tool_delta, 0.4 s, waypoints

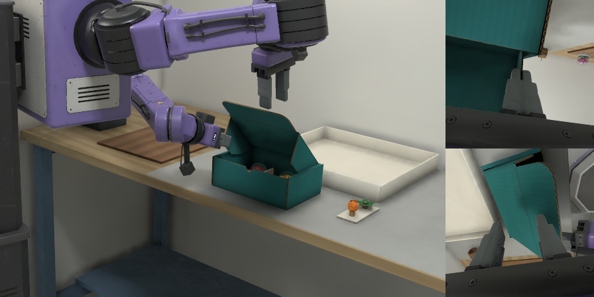R 133 379 1543, 9 98 16, -69 18 -71, 46. L 27 501 1601, 57 38 73, -79 2 61, 2. Base. Camera 614, 1 31 95, 100 -5 0

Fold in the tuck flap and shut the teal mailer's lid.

R479525528502504489500 L500500500500500500498
